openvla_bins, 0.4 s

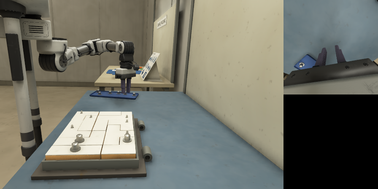R -85 -20 987, -3 97 24, -59 17 -79, 29. Base. Camera 316, 3 -97 -25

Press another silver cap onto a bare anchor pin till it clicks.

143 118 213 128 92 118 66 128 128 128
